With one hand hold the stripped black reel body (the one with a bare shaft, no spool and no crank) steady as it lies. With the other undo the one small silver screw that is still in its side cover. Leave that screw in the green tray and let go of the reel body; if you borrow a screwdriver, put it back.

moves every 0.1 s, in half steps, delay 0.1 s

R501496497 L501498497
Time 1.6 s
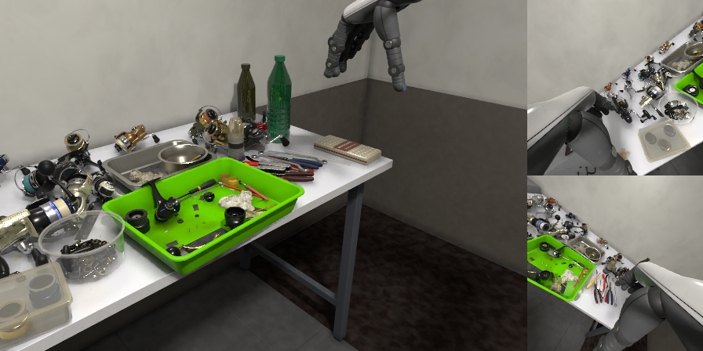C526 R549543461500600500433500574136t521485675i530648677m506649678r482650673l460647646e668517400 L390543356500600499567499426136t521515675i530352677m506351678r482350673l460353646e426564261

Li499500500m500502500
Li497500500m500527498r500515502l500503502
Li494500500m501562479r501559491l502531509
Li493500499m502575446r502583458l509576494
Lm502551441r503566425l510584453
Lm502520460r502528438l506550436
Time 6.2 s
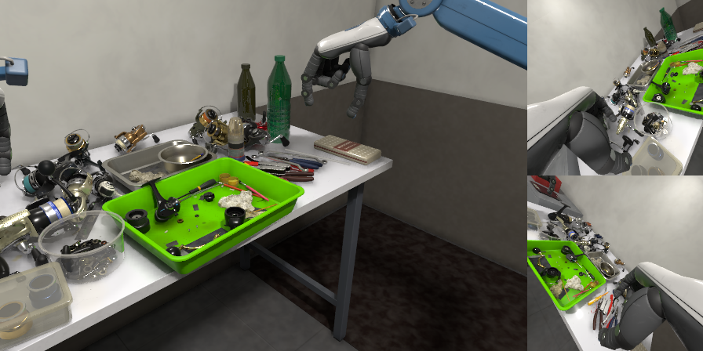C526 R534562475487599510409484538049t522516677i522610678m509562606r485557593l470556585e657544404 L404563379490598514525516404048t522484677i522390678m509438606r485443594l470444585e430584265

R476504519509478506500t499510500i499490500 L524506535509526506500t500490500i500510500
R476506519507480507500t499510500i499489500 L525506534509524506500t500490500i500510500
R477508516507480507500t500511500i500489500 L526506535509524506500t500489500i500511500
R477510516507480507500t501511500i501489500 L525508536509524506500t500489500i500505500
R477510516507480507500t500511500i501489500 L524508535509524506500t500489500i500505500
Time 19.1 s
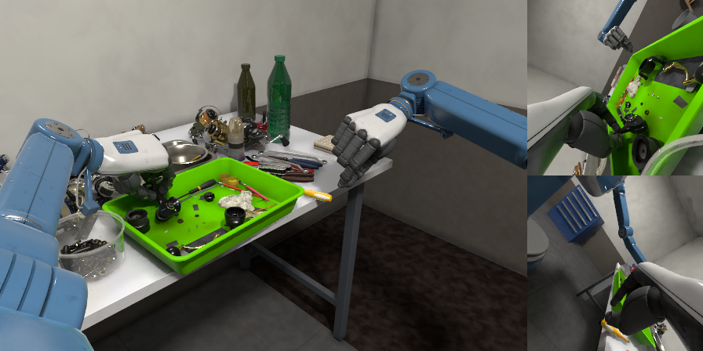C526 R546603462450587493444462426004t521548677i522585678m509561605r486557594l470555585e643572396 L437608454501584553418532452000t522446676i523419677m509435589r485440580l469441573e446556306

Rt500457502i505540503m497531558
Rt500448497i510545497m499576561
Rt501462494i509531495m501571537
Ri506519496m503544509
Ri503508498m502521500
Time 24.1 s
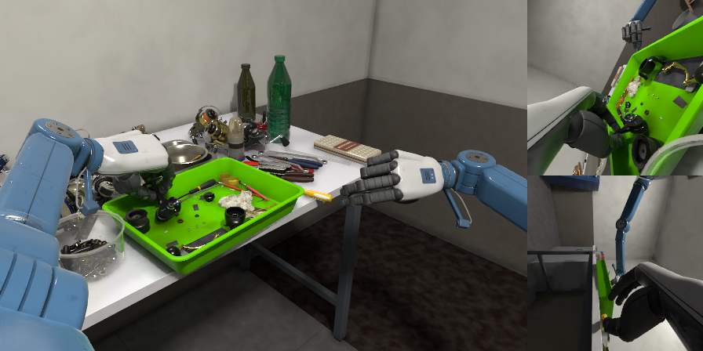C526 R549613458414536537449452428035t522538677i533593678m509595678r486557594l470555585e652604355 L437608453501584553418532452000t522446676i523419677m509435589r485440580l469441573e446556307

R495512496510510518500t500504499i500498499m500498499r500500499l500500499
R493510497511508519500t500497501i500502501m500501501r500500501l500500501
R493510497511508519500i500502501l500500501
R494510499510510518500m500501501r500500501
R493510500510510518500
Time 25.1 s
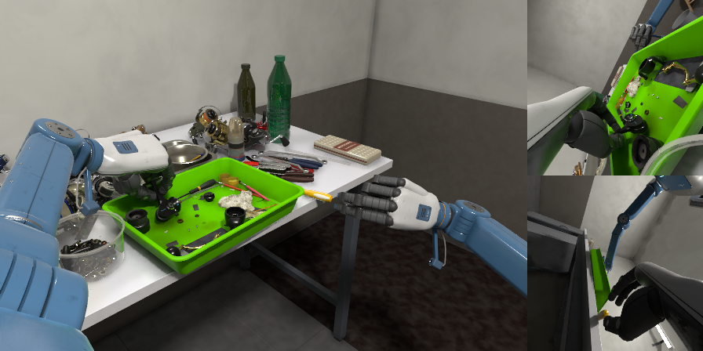C526 R546617460415504552453450427033t522539677i533594678m509594678r486557594l470555585e636616345 L437608453501584553419532452000t522446676i523419677m509435589r485440580l469441573e446556307

R496498501
R497496499
R497496499
hold
hold
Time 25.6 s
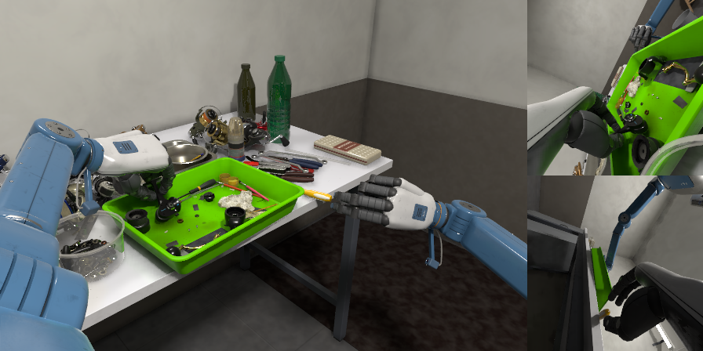C526 R545618460415504553453450427033t522539677i533594678m509594678r486557594l470555585e636616346 L437608453501584553419532452000t522446676i523419677m509435589r485440580l469441573e446556307

hold
R492496506t500503499i500498499m500498499 Lt504476491i505525490r500499499
R480496513t500507499i500496499m500497499r500500498l501500498
R472496516t500502500i500499500m500499500r499500500l501500500
R470496516t500504500i500498500m500498500r500500499l500500499
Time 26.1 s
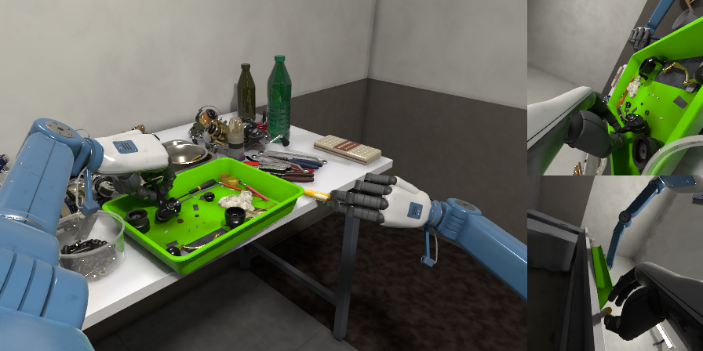C526 R542617463415504553453450427027t522544676i533591678m509592677r486557593l470556584e634615348 L437608454501584554419532452000t523446676i526420678m509436589r486439579l469441573e446556307

R473496514t500498500i500501500m500500501r500500501l500500501
R480496509t500498500
R487498506m500501500
R491496504
hold
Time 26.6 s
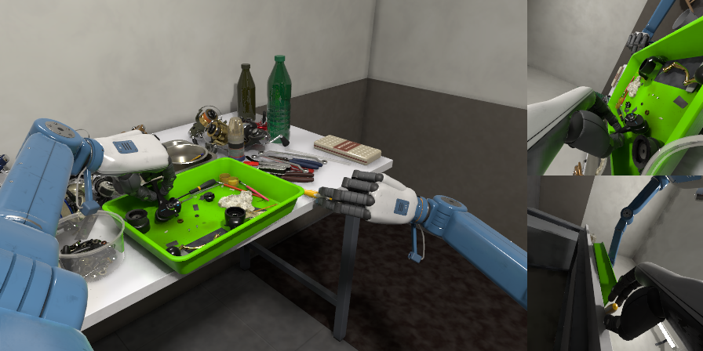C526 R536617466415504553453450427028t521542676i533592678m509592678r486557594l470555585e629615352 L437608454501584554419532452000t524446676i526420678m509436589r486439579l469441573e446556307

hold
hold
Rt500502500i500498500m500496500
Rt500504500i500496500m500495500
Rm500495500
Rt500503500i500496500m500495500
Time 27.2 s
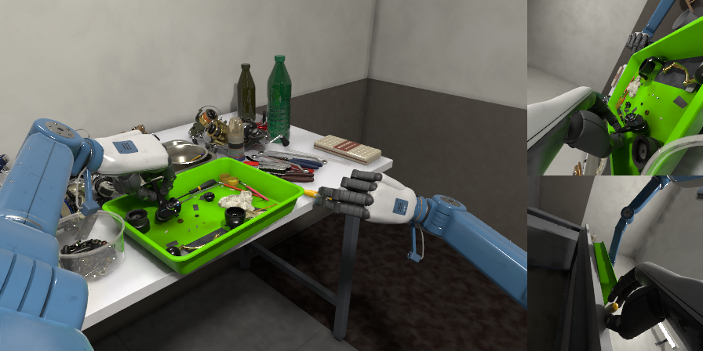C526 R536617466415504553452450428021t522546676i533588678m509587678r486557594l470555585e629615352 L437608453501584554419532452000t524446676i526420678m509436589r486439579l469441573e446556307

R499496498t500503500i500496500m500495500
Ri500496500m500495500
Rt499503500i500496500m500495500
Rt499503500i500496500m500495500
Rt500498500i500496500m500500499
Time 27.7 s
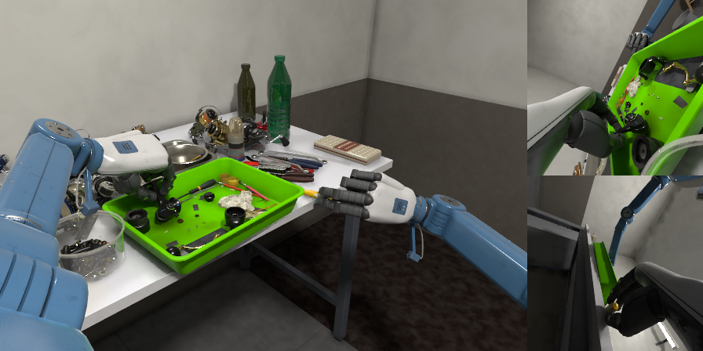C526 R536617466415504553452450428012t522549676i534582678m509580679r486557594l470555585e629615352 L437608454501584554419532452000t524446676i526420678m509436589r486439579l469441573e446556307

Ri500495500
Rt500506498i500498499m500496498
Rt501516496i499495498m500491498r500500496l500501497
Rt502520494i498494497m500490497l501501496
Ri498493497r500500496
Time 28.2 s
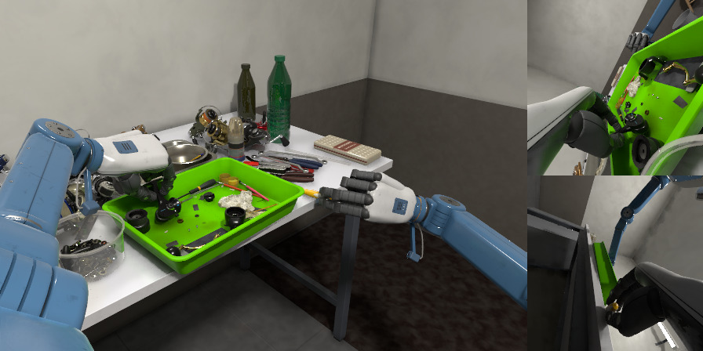C526 R536617466415504553453450427008t522550676i534581678m509579678r486557591l469556583e628615352 L437608454501584554419532452000t524446676i526420678m509436589r486439579l469441573e446556307

Rt501517495i498491497m499490496r500500496l501501496
Rm499490495r500500496 Lt503476491i501525489
Rr500501496l500501497
Rt501517494i498490496r500501496l500501497
Rt501518494m500490495r500501496l500501497
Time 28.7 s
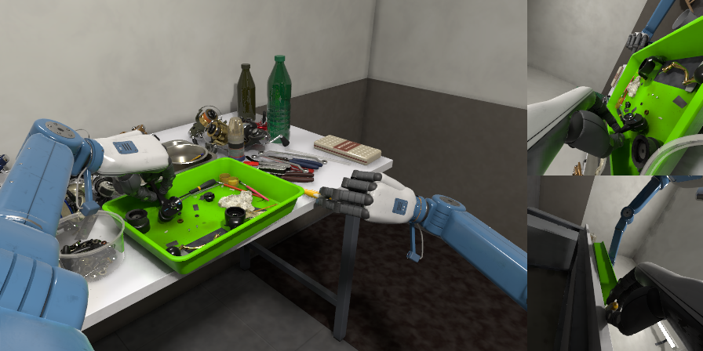C526 R536617466415504553453450427007t522552676i534581678m508578678r486558584l470558576e628615352 L437608454501585553419532452000t524446676i523420677m509436589r486439579l469441573e446556307

R501494497i497489496r499501496l500501497
R501486497t501519494l500501497
R498474497497500499500m499489495r499502498e509496503 Le503482512
R497456495492502498500t501520493 L502498496
R494442492485504496500r500502499 Le502480511
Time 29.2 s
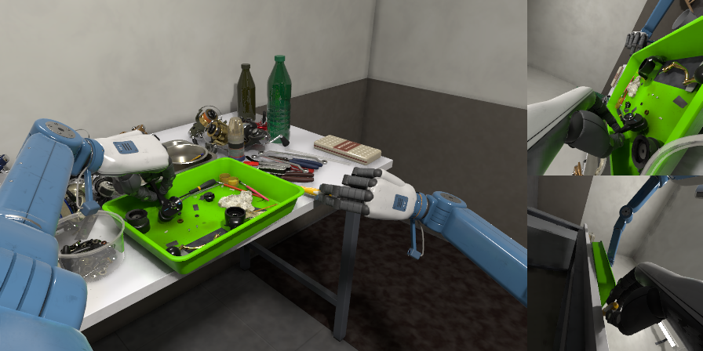C526 R535614466415506553452449429007t522552676i534582678m508578678r486560580l469559573e630615352 L437608454501585553418532452000t524446676i523420677m509436589r486439579l469441573e446556307

R490432490478506493500t501522492i498487495m500488494
R490428490474506491500i498486495
R489426491473506492500e543484510 L501498494e505486511
R487426492473506492500e546478517 Le502484511
R484426491474506494500e543472524 L501498494
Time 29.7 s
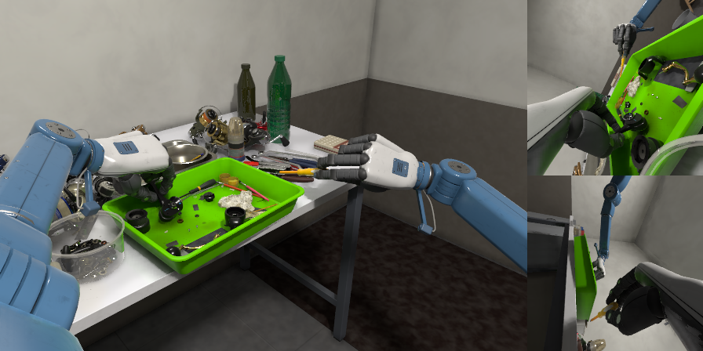C526 R533598465420525554444439445006t522552676i535581678m509577678r486561580l469559572e640612351 L437608454501585553419532451000t524446676i523420677m509436589r486439579l469441573e444554306

R482428491474506494500 L501500494
R480430492474506494500 Le506486513
R478432493473506492500
R477432494473506492500
R474434494473506492500 Lt502476491
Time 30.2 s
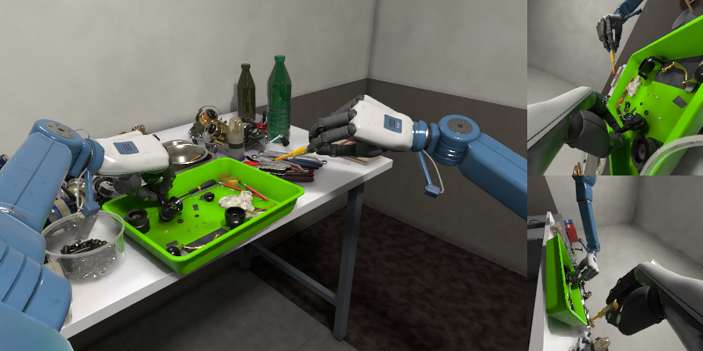C526 R528581463426546549435432466006t522552676i535581678m509577678r486561580l469559572e654600360 L437608454501584554419532452000t524446676i523420677m509436589r486439579l469441573e443552306

R471438493474506494500e542418568
R469442494474506494500e538410571
R469446494473506492500e527406571
R466450492474508494500
R466456489475512495500
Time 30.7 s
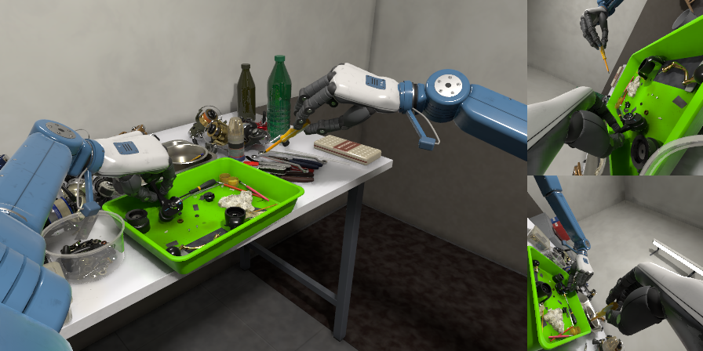C526 R519567462434565537427432491006t522552676i535581678m509577678r486561580l469559572e668571382 L437608454501584554419532452000t523446676i523420677m509436589r486439579l469441573e442552306

R467464486476514497500e507422549
R468468485479514497500e488466532
R467472484478514500500e469510519 Lt501477491
R465476485477516501500e457532512
R467480486477518501500t502522492m499487493
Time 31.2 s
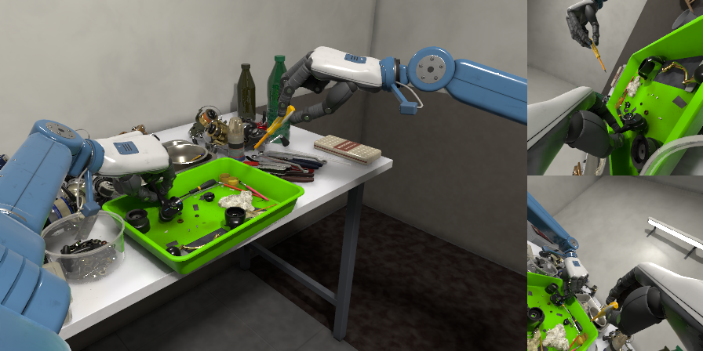C526 R510561458440575529426435516006t522552676i535581678m509577678r486561580l469559572e665562390 L437608454501584554419532452000t523446676i523420677m509436589r486439579l469441573e442553306

R468482488476518500500
R467484491476520500500
R467488491474522501500
R468494488473524504500
R470498481477528506500
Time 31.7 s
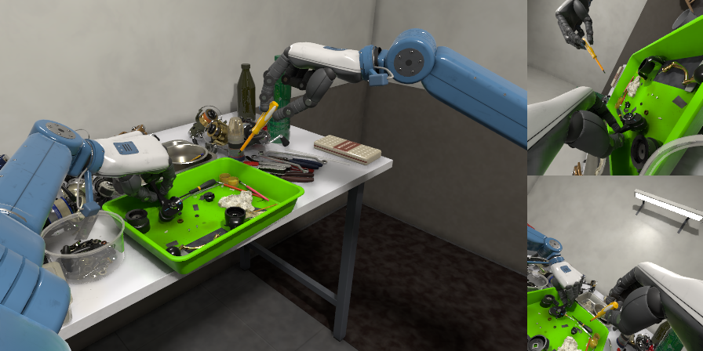C526 R503559456444580521432441543006t523552676i535581678m510577678r486561580l469559572e653571392 L437608454501584554419532452000t523446676i523420677m509436589r486439579l469441573e442553306

R470502474482532505500
R472504473485532506500
R470506474485532506500
R470508474483532507500
R470510477482532505500
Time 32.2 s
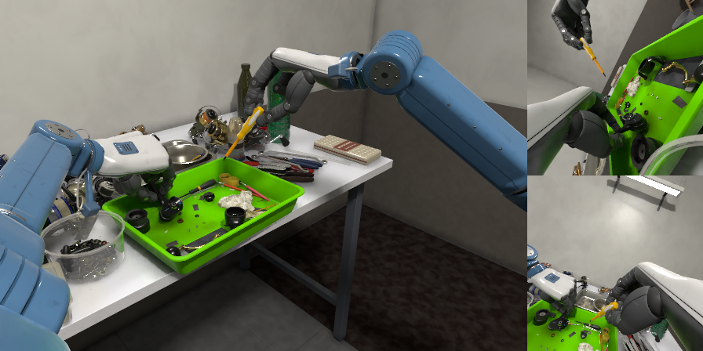C526 R495560450444580522452447570006t523552676i535581678m510577678r486561580l469559572e634589387 L437608454501584554419532452000t523446676i523420677m509436589r486439579l469441573e442553306

R470512477483532504500
R470512477483532504500 Lt500477491i505526489
R470512477483530504500
R471514479483530504500
R472516480482532505500
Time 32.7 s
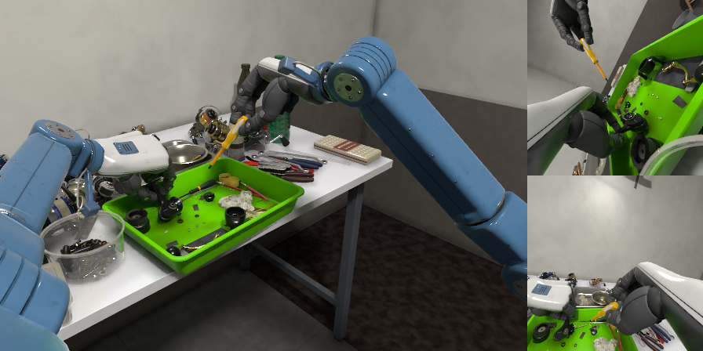C526 R487564445445580524478458588006t523552676i535581678m510577678r486561580l469559572e612601379 L437608454501584554419532452000t523446676i525420678m509436589r486439579l469441573e442553306

R470516481482532505500
R469518483482530502500
R472520483482530502500
R472520483482532505500e421504476
R471520486482532505500e428498483
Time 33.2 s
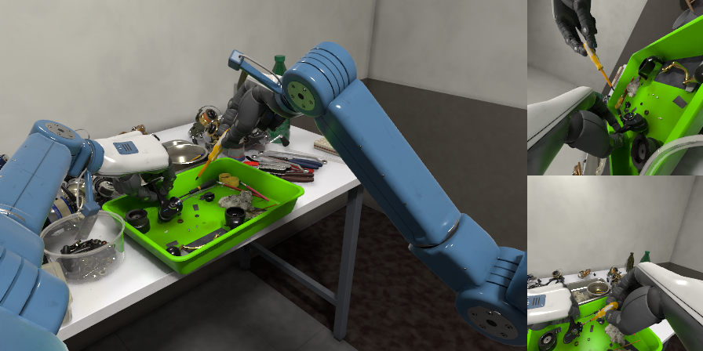C526 R479570441447581526511476597006t523552676i535581678m510577678r486561580l469559572e586607369 L437608454501584554419532452000t523446676i525420678m509436589r486439579l469441573e442553306

R470522489482532502500e434492492
R472522490481530504500e438488494
R473522492482530505500e442486496
R474522494483528504500e444486492
R479518495485524503500
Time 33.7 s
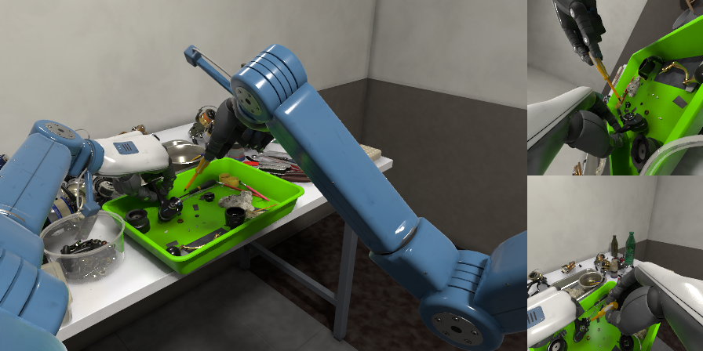C526 R472576439449582527539494592006t523552676i535581678m510577678r486561580l469559572e571605366 L437608454501584554419532452000t523446676i525420678m509436589r486439579l469441573e442553306

R482514495488520501500t501521493i496487495m498486492
R489510498491516501500
R492506498494510502500
R496502498
hold
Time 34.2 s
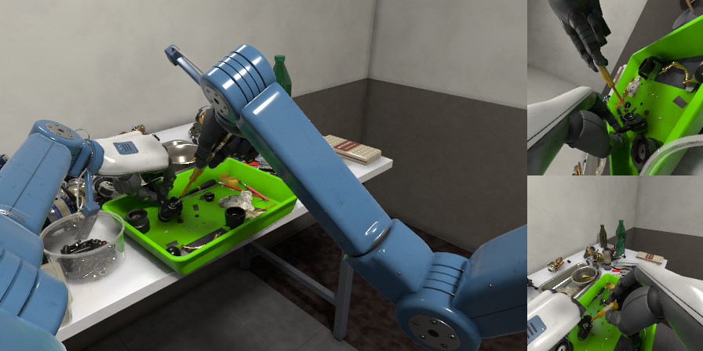C526 R469579439451583527550502587006t523552676i534581678m508576677r486561580l469559572e563604363 L437608454501584554419532452000t523446676i525420678m509436589r486439579l469441573e442553306

hold
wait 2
Ri497486495m500489494
R500498500
hold
R502498499
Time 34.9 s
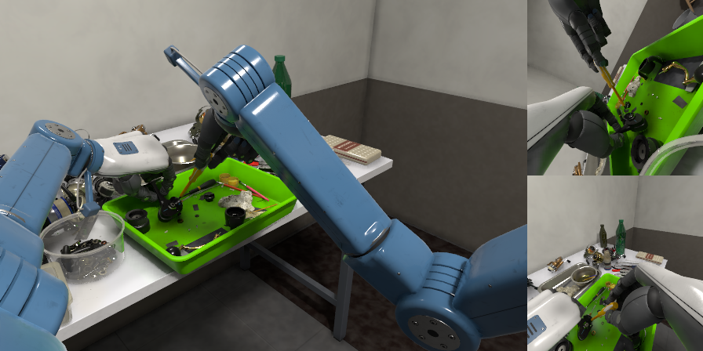C526 R470580439451583527550501587006t523552676i534581678m509576677r486561580l469559572e563604363 L437608454501584554419532452000t523446676i525420678m509436589r486439579l469441573e442553306

hold
hold
R499500496499500498500t499521493
R500504493497498495500
R497508492497498495500
R495510496497500495500
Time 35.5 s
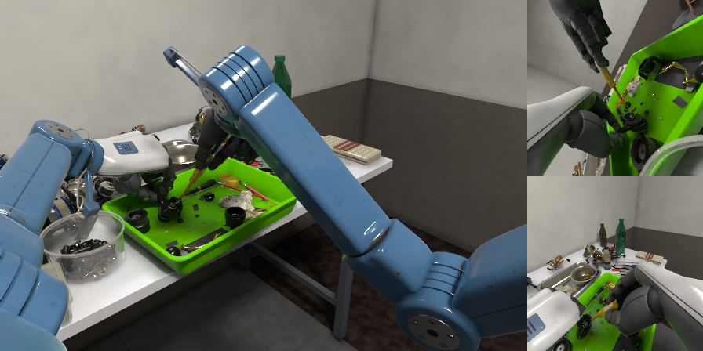C526 R470581439453585525549502587006t523552676i534581678m509576677r486561580l469559572e563604363 L437608454501584554419532452000t523446676i525420678m509436589r486439579l469441573e442553306

R493510497
R494506499
hold
R499498498
R501498497
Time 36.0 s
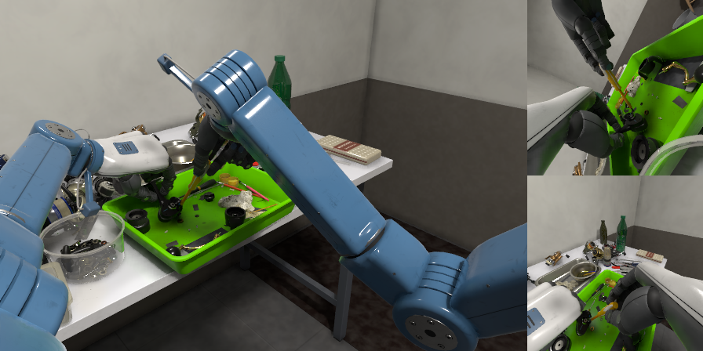C526 R469583439454586524549502587006t523552676i534581678m509576677r486561580l469559572e562604363 L437608454501584554419532452000t523446676i525420678m509436589r486439579l469441573e442553306

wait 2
R496496493501502497500
R490494490501506494500 Lt501477492
R489492491501508494500t498521492
R493492493501508494500
R496496493
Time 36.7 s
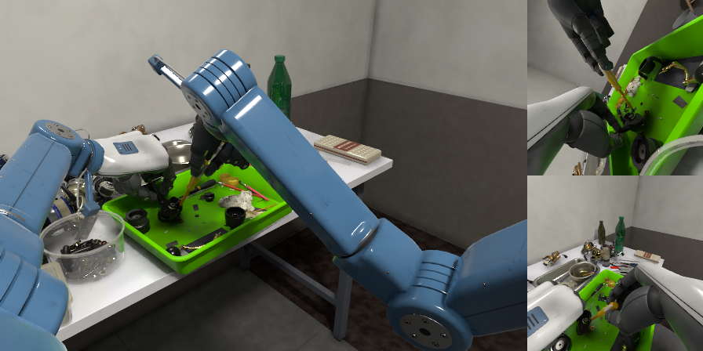C526 R467583438457587526552500585006t523552676i534581678m509576677r486561580l469559572e559602363 L437608454501584554419532452000t523446676i525420678m509436589r486439579l469441573e442553306

hold
hold
R502496499
hold
R500500500
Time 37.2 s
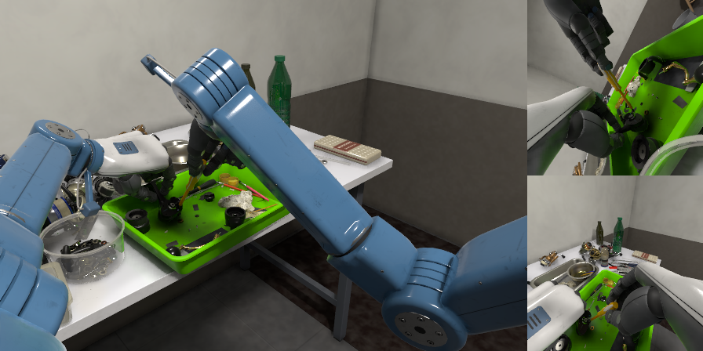C526 R467583437459587527554499584006t523552676i534581678m509576677r486561580l469559572e558602363 L437608454501584554419532452000t523446676i525420678m509436589r486439579l469441573e442553306

R498504501
R497508502
R494508502
R493512500
hold
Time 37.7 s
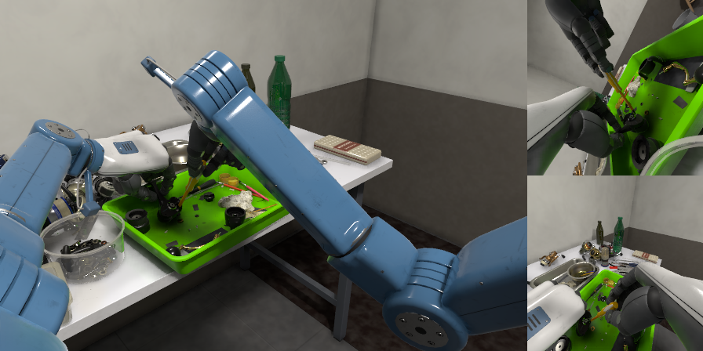C526 R466584438459587527554499584005t523552676i534581678m509576677r486561580l469559572e558602363 L437608454501584554419532452000t523446676i525420678m509436589r486439579l469441573e443552306

hold
hold
hold
Rt497520493i497485494m499490495
hold
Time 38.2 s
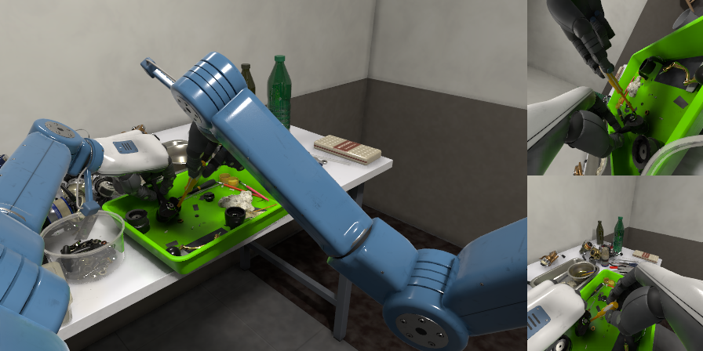C526 R466584438459587527554499584005t523552676i534581678m509576677r486561580l469559572e558602362 L437608454501584554419532452000t522446676i525420678m509436589r486439579l469441573e443552306

Lt503477491
hold
hold
hold
hold
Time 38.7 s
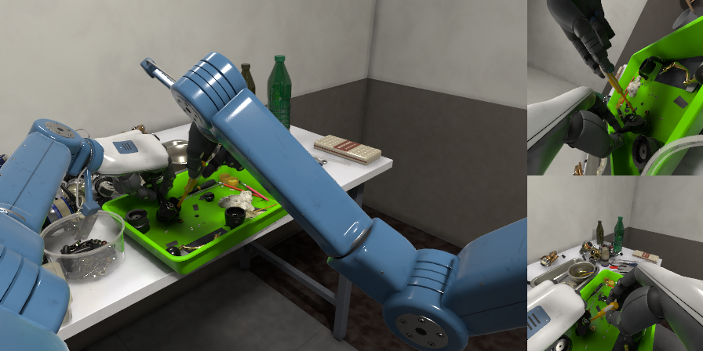C526 R466584438459587527554499584005t522552676i535581678m509576677r486561580l469559572e558602362 L437608454501584554419532452000t523446676i525420678m509436589r486439579l469441573e443552306

hold
hold
hold
hold
hold
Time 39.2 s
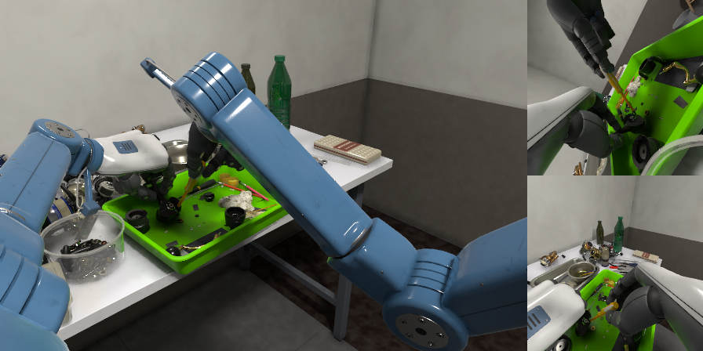C526 R466584438459587527554499584005t522552676i535581678m509576677r486561580l469559572e558602362 L437608454501584554419532452000t523446676i525420678m509436589r486439579l469441573e443552306

hold
hold
R496508501
hold
Lt504477492
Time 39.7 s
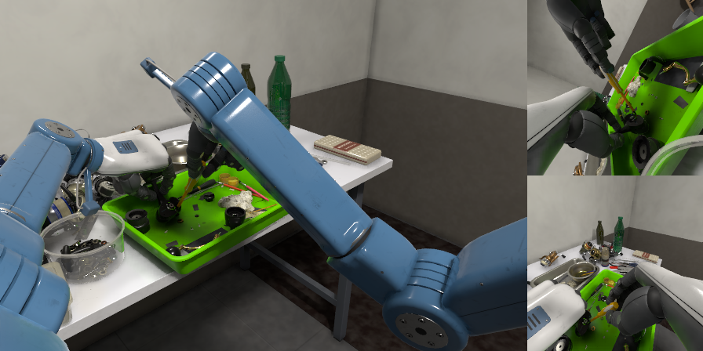C526 R466584438459587527554499584005t522552676i535581678m509576677r486561580l469559572e558602363 L437608454501584554419532452000t523446676i525420678m509436589r486439579l469441573e443552306

hold
hold
hold
hold
hold
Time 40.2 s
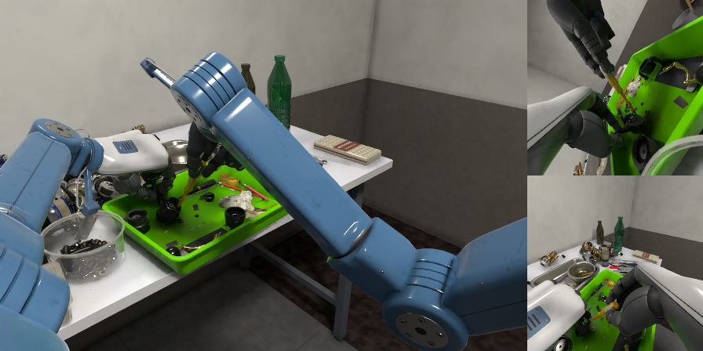C526 R466584438459587527554499584005t522552676i535581678m509576677r486561580l469559572e558602363 L437608454501584554419532452000t523446676i525420678m509436589r486439579l469441573e443552306

hold
hold
Rt500521493i496486494
hold
R495510496502498499500
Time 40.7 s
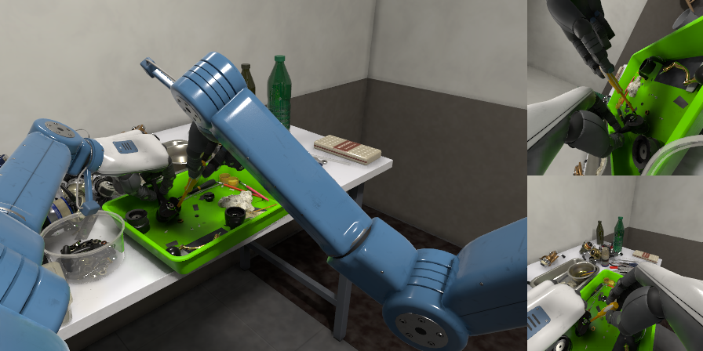C526 R466584438459587527554499584005t522552676i534581677m509576677r486561580l469559572e558602363 L437608454501584554419532452000t523446676i525420678m509436589r486439579l469441573e443552306

R498510497506490498500
R498510497511482495500
R498510494517476493500
R496510493519472492500
R498510494520468491500
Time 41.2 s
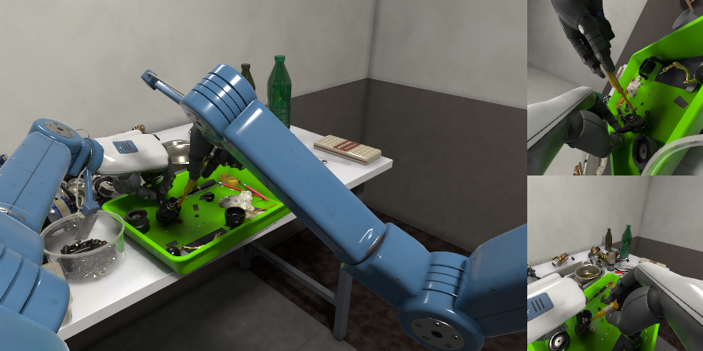C526 R466584437459586530539487591005t522552676i534581677m509575676r486561580l469559572e567605364 L437608454501584554419532452000t523446676i525420678m509436589r486439579l469441573e443552306

R500512493522468493500
R499512496520468494500
R499514496520468494500
R501512497520466494500 Lt505477491
R502512496520466494500
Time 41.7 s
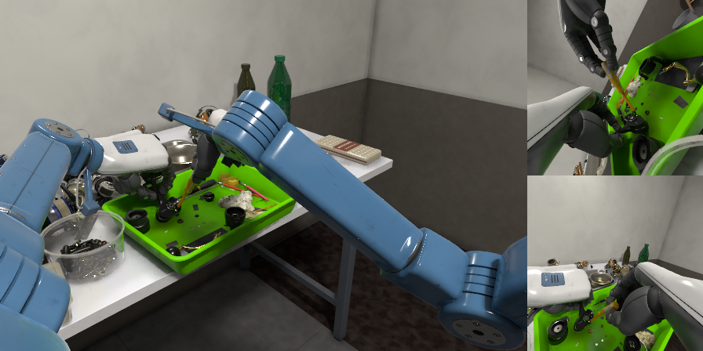C526 R466585436457584534513468594005t522552676i534581677m509575676r486561580l469559572e580607368 L437608454501584554419532452000t523446676i525420678m509436589r486439579l469441573e443552306

R501512497520468494500
R498512497519468492500
R499512498519466492500
R500510500519466492500
R500510500518466490500
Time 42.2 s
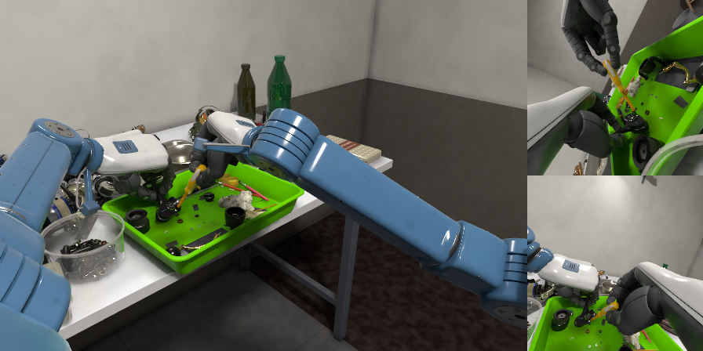C526 R467586436453581536479450584005t521552676i534581677m509575676r486561580l469559572e603604376 L437608454501584554419532452000t523446676i525420678m509436589r486439579l469441573e443552306

R497510499518466490500
R496510498518468490500
R497510499518468490500
R499510503516466492500
R499510503516466492500
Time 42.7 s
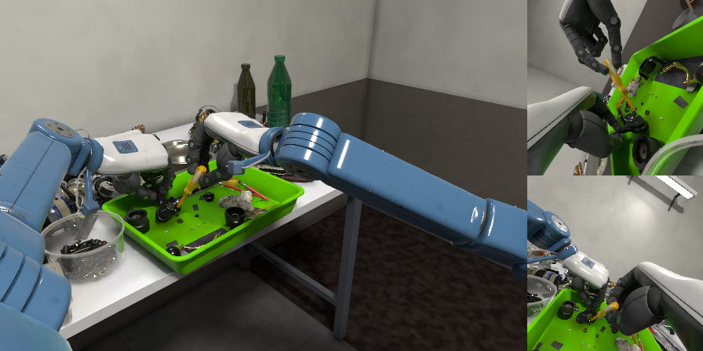C526 R467586436451580535451441564005t521551676i534581677m509575676r486561580l469559572e618594386 L437608454501584554419532452000t523446676i525420678m509436589r486439579l469441573e443552306

R498510501518466490500
R499510498516470492500
R500510500511476495500
R498508501505484497500
R497508499502492499500
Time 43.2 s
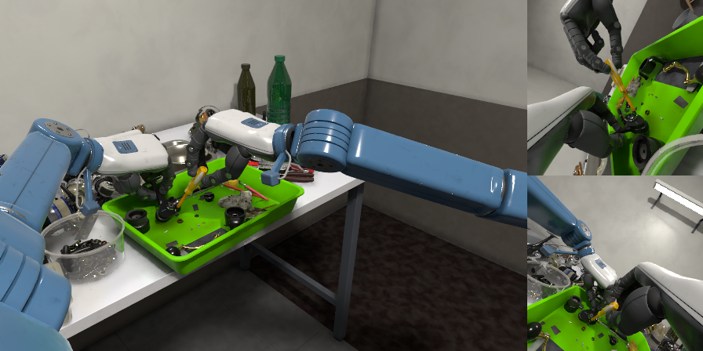C526 R468586436449579534434438543005t521551676i534581677m508575676r486561580l469559572e627583393 L437608454501584554419532452000t523446676i525420678m509436589r486439579l469441573e443552306

hold
hold
hold
hold
hold
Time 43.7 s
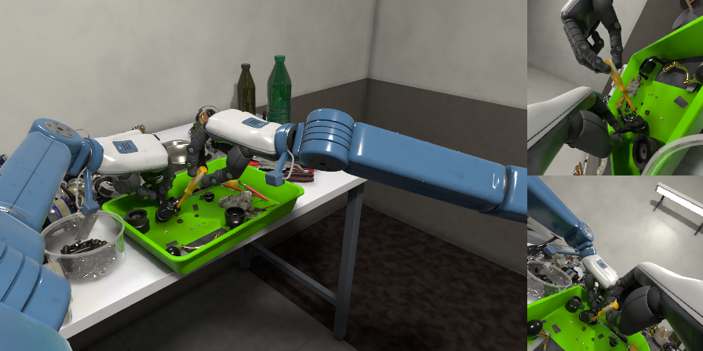C526 R468586436448578534434438542005t521551676i534581677m508575676r486561580l469559572e628583394 L437608454501584554419532452000t523446676i525420678m509436589r486439579l469441573e443552306

R496508501
hold
hold
hold
hold
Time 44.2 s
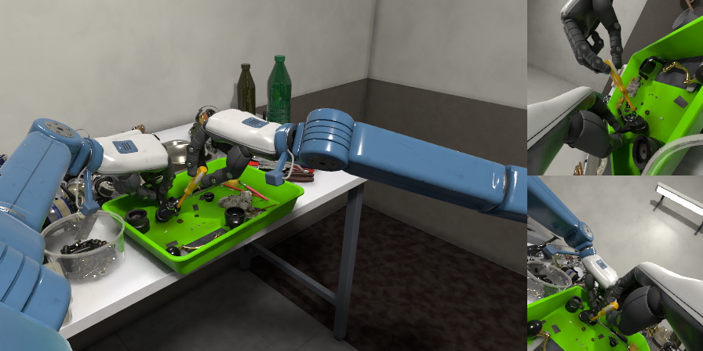C526 R468586436448578534434438542005t521551676i534581677m508575676r486561580l469559572e628583394 L437608454501584554419532452000t523446676i525420678m509436589r486439579l469441573e443552306

L504508495
L504510495
R497510499 L503512493
Rt501522492i496485494m500492496
hold
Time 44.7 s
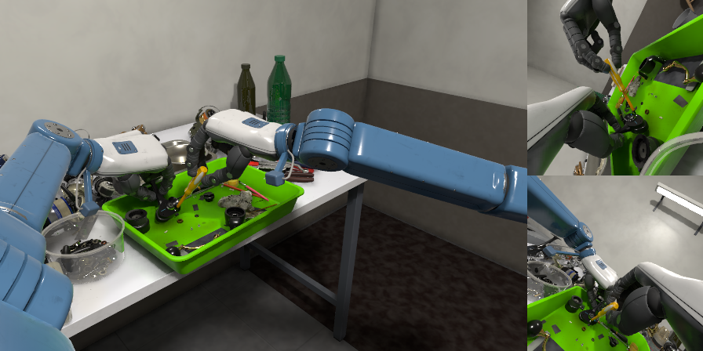C526 R468586436448578534434438542005t521551676i534581677m508575676r486561580l469559572e628583394 L437608454501584554419532452000t523446676i525420678m509436589r486439579l469441573e443552306

hold
Lt507477492
hold
hold
R496508501501496497500
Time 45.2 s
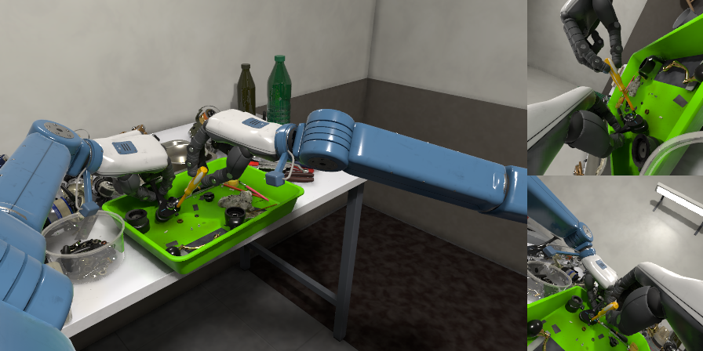C526 R468586436448578534434438542003t520552676i533581677m509572675r486561580l469559572e628583394 L437608454501584554419532452000t523447676i525420678m509436589r486439579l469441573e443552306

R492504506502490492500t504521493m500497499 L505510494
R488500511503482486500
R489502512504476485500
R489502512506472484500
R489502512506472484500t506521493i498485495m499498500
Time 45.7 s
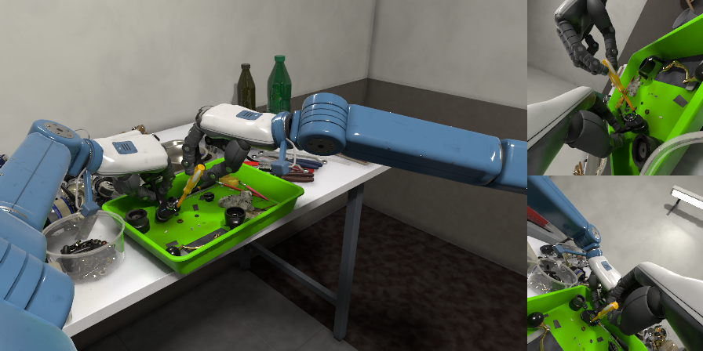C526 R466585438451582529423443530002t518553675i533580677m509571674r486561580l469559572e629573401 L437608454501584554419532452000t523447676i525420678m509436589r486439579l469441573e443552306

R488502511506474484500
R486504507506476484500
R485502503507478486500t507518494i496482493m500494497
R494504502508478490500 L504508492
R499506503507478493500
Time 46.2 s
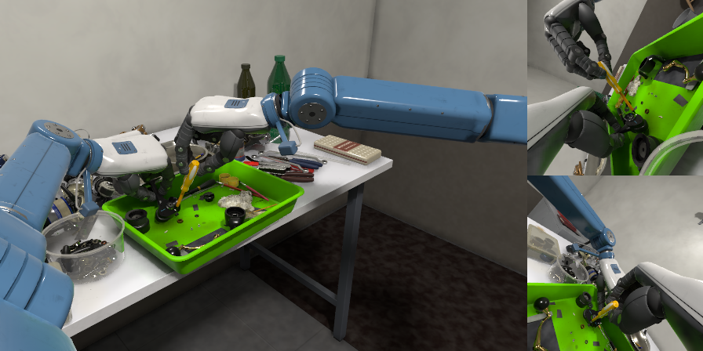C526 R463584439456586525412454505000t518555675i534581678m508570675r486561580l469559572e626551412 L436608454501584554419532452000t524447676i525420678m509436589r486439579l469441573e443552306

R501508504508478494500 L505508494
R498508501508478494500
R497508499510478493500t508519494i496481493
R497508499510478493500
R498508501508480494500
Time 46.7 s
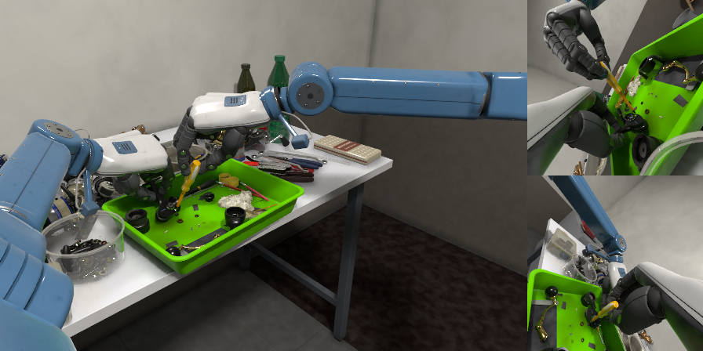C526 R464584440456586524410459483000t518555675i534581678m509570675r486561580l469559572e625542416 L437608454501584554419532452000t524447676i525420678m509436589r486439579l469441573e443552306

R498510501508480494500
R497510499510478493500t509520494
R496510501510478493500
R499510503509478496500
R497510502508478494500t510519493 L505510494
